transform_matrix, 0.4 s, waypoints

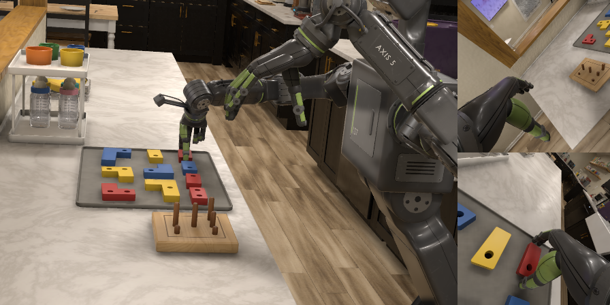R 433 -504 943, 1 -1 -100, -6 -100 1, 88, tips 15 -5 124, 24 98 126, 6 99 125, -10 40 66, -21 39 60. L 403 346 1265, 0 0 -100, -96 29 0, 96, tips 15 12 123, 21 -106 124, 4 -106 125, -13 -107 122, -28 -104 102. Base. Camera 687 1575 1555, -17 -95 -28, -98 15 9
right matrix: 0.998 -0.058 0.006 0.433 -0.058 -0.998 -0.009 -0.504 0.007 0.008 -1.000 0.943; gripper: 0.088; thumb: 0.015 -0.005 0.124; index: 0.024 0.098 0.126; middle: 0.006 0.099 0.125; ring: -0.010 0.040 0.066; little: -0.021 0.039 0.060
left matrix: -0.293 -0.956 0.001 0.403 -0.956 0.293 -0.005 0.346 0.004 -0.002 -1.000 1.265; gripper: 0.096; thumb: 0.015 0.012 0.123; index: 0.021 -0.106 0.124; middle: 0.004 -0.106 0.125; ring: -0.013 -0.107 0.122; little: -0.028 -0.104 0.102
base: 0.000 0.000 0.000

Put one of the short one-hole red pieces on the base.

right matrix: 0.998 -0.059 0.007 0.434 -0.059 -0.998 -0.008 -0.503 0.008 0.008 -1.000 0.941; gripper: 0.060; thumb: 0.015 0.010 0.125; index: 0.024 0.090 0.126; middle: 0.006 0.088 0.125; ring: -0.010 0.040 0.064; little: -0.021 0.039 0.059
left matrix: -0.293 -0.956 0.001 0.403 -0.956 0.293 -0.005 0.347 0.005 -0.002 -1.000 1.265
